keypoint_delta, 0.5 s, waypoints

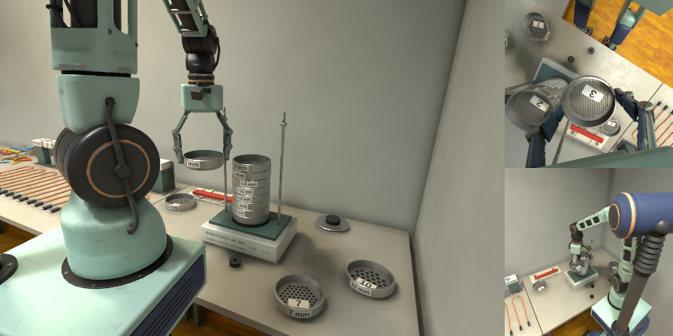R -125 195 702, -1 100 1, -94 -1 -33, 108. Base. Camera 465, 0 31 95, 100 -2 0

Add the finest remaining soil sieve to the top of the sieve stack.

R604474520488499495513500504
